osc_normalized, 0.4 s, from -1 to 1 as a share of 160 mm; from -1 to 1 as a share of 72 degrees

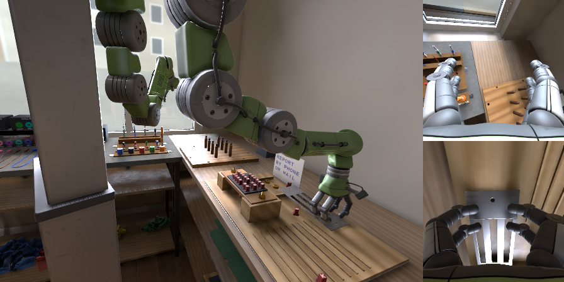R 535 -342 22, -1 -5 -100, -96 29 0, 45, tips 18 -31 131, 18 30 131, -18 30 130, -18 -30 130. L 498 572 352, 59 52 -62, 78 -57 26, 126, tips 18 74 147, 18 -74 147, -18 -74 147, -18 74 147. Base. Camera -149 -495 425, 64 72 -27, 75 -66 5

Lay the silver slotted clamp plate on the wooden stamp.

[0.000, 0.003, -0.041, 0.000, 0.000, 0.000, 0.28, 0.000, 0.000, 0.000, 0.000, 0.000, 0.000, 0.000, 0.000, 0.000, 0.000, 0.000, 0.000, -0.002, 0.001, 0.001, 0.000, 0.000, 0.000, -1.00, 0.000, 0.000, 0.000, 0.000, 0.000, 0.000, 0.000, 0.000, 0.000, 0.000, 0.000, 0.000, 0.000, 0.000, 0.000]
